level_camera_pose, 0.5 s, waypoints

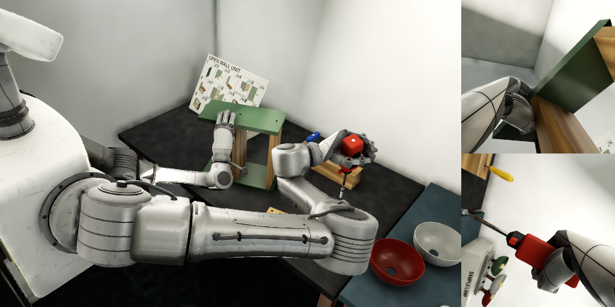R 379 602 764, 93 12 -35, 37 -23 90, 0, tips 18 42 128, 23 56 131, 6 49 130, -11 55 129. L 1 711 1123, 11 -5 99, 2 100 4, 10, tips 18 -46 132, 28 -71 137, 7 -72 138, -11 -73 133. Base. Camera 1736, 0 61 79, 100 0 0
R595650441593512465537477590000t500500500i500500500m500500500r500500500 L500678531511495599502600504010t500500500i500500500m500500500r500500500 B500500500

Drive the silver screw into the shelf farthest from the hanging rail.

R595651441593512464537477590000t489517494i499490496m500500499r501499500 L500681531510498599502600502000t503474485i494528490m499520493r499508497
